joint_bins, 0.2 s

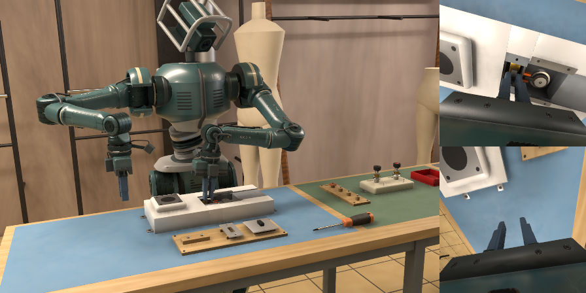R joints 80 69 -86 109 -95 85 -50, 422 -336 138, 1 0 -100, 100 0 1, 31. L joints 57 11 -82 107 56 -93 91, 338 -54 64, 6 -12 -99, 0 99 -12, 10. Torso joints 457. Base. Camera 1665 -469 556, -92 32 -23, 34 94 -3

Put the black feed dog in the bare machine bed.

128 128 128 128 128 128 128 72 127 129 127 130 127 128 129 1 128 128 128 128
